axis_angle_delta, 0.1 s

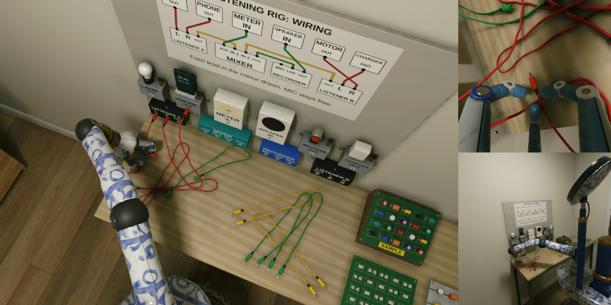R 563 342 32, 26 -48 -83, -38 74 -55, 27, tips 0 -22 133, 18 10 133, -18 11 133. Base. Camera 199 -103 1282, 35 13 -93, 38 -92 1

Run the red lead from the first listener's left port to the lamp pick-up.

position: 0.3 -0.6 -1.2; rotation: 0.03 -0.08 -1.00 5.5; gripper: 2.7; thumb: 0.0 0.0 0.1; index: 0.0 0.0 -0.1; middle: 0.0 0.0 0.0
base: 0.0 0.0 0.0
